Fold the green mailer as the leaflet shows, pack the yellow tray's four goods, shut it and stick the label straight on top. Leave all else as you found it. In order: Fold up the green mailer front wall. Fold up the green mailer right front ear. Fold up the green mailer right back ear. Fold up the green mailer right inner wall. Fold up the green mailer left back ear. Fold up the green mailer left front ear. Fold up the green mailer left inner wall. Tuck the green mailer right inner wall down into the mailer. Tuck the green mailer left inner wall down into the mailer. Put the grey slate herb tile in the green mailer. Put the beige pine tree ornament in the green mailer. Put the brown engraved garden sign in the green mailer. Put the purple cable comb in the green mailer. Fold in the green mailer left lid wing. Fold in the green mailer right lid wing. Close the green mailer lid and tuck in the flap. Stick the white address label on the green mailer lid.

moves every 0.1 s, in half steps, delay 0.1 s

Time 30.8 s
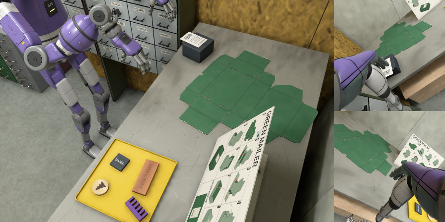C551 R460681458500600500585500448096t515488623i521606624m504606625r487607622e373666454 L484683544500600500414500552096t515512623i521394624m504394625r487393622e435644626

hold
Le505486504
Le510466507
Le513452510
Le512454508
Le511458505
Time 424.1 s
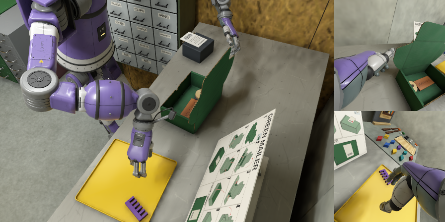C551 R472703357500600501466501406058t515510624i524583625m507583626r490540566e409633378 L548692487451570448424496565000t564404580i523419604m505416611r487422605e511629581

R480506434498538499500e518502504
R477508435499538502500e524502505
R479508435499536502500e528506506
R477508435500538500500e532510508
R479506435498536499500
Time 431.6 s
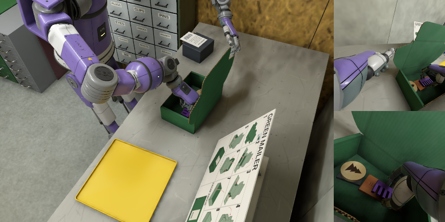C551 R513722432500600500585500447036t514520625i524571626m506570626r489543556e443645395 L548692487451570448424495565000t564404580i523419605m505416611r487422605e511629582

Rt501499500r501497506
Rr501498506
Rr500499505
Rt500501500m500500499
Rr500500502
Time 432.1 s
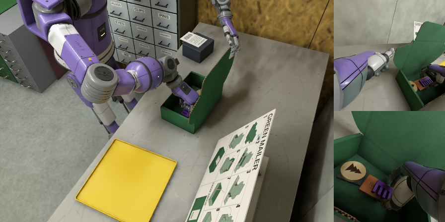C551 R513722432500600500585500447043t515517625i524576626m506576626r490540564e443645395 L548692487451570448424495565000t564404580i523419604m505416611r487422605e511629581

hold
hold
R498470499
R494438499e494462484
R485410493e487446476
R475406488503500499500t500497500i500502500m500503500e473444468
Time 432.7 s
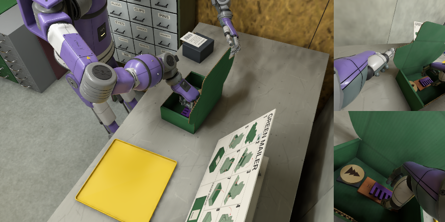C551 R513716432500600500585500447042t515518625i524576626m506576625r490540566e442642393 L548692487451570448424496565000t564404580i523419605m505416611r487422605e511629581

R468428479512502492500t500492500i500508500m500508500
R467458467524506487500t500487500i500513500m500513500
R465480460530506483500t500484500i500516500m500516500
R463488455533506480500t500482500i500514500m500517500
R462494454533508480500t500483498i500513499m500517500
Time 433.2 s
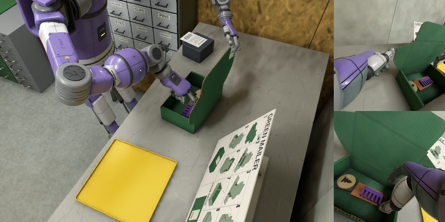C551 R505700426509599514583500444069t515505625i524589626m507589625r490540566e426634383 L548692487451570448424495565000t564404580i523419605m505416611r487422605e511629581

R462496452535508481500t500489498i500509499
R462498452535508481500i500506499
R465498456531506481500i500504499e408492493
R476498471519504487500
R492498490
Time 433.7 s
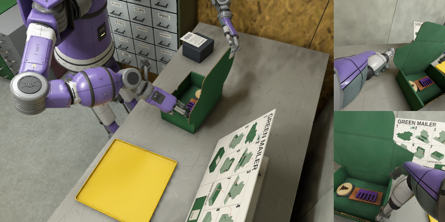C551 R496698415528587541579503439096t515488623i524604625m507606625r490540566e398635378 L548692487451570448424495565000t564404580i523419605m505416611r487422605e511629581

Ri500501500
hold
hold
Ri498500500m499494500
Ri496500500m498467494
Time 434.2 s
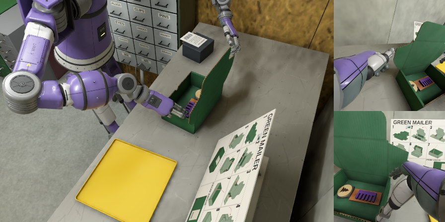C551 R495698414530585543579503439096t515488623i524606624m507606625r490540566e395634378 L548692487451570448424495565000t564404580i523419605m505416611r487422605e511629581

Ri493500500m499445473
Ri493499500m501450457
Rm503474462
hold
Rm500498493
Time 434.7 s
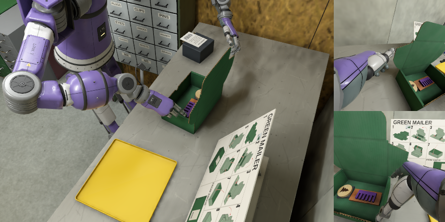C551 R495698414530585543579503439072t515488623i515606624m506545585r490540566e395634378 L548692487451570448424495565000t564404580i523419604m505416611r487422605e511629581

Ri500501500m500500495
Rm500500496 Li500500501
Lt507509506i500498507m500499501
Lt512535523i500490516m500494506r500511496
Lt497566539i501481518m500490509r501525487
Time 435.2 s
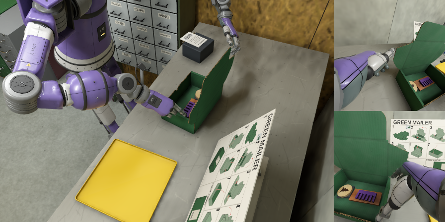C551 R495698414530585543579503439072t515488623i515606624m506543575r490540566e395634378 L548692487451570448424495565000t566406581i523419607m505415612r487422605e511629581

Lt459586538i501480511m501483511r503533469
Lt443572521i500491504m501485508r503525468
Lt459540505i500497500r502511477
Lt483520497i500499500r501503491
Lt491508497m500499500r500501496
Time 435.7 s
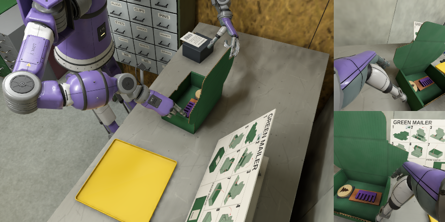C551 R495698414530585543579503439072t515488623i515606624m506543575r490540566e395634378 L548692487451570448424496565093t524504626i524397625m506394626r490459570e511629581

R502502501 L504500495i500497499
R513514506489494504500 L533498471499498502500e518518471
R525528512481490507500 L562498445496496505500t499500500e531536442
R526532510481490507500 L577500432496494505500e533546423
R519528506485492504500 L581496429494492504500e531540413
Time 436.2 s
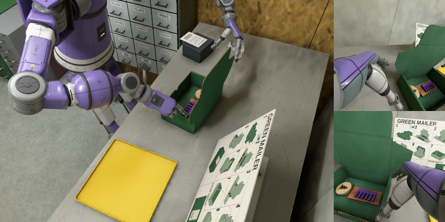C551 R497701415526588539581501442072t515488623i515606624m506543575r490540566e400636378 L555692482450569447424495564096t515512623i524394624m506394626r490460566e515633575

R507528503 L577496432494492504500e528538405
R499528502 L574500430495494502500e523540396
R498526499 L555504433494496504500e514538397
R501524498 L529510436492498507500
R500520500 L502516442491502509500
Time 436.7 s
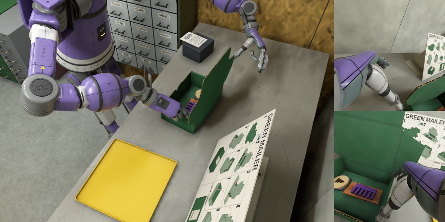C551 R500708416524591534583499445073t516487623i515606624m506543575r490540566e405639379 L574691463450563441421495561096t515512623i524394624m506393626r490460566e521643549

R497518503 L481522450493504510500
Rt497504501 L484514468495502506500
hold
Rt496505501
hold
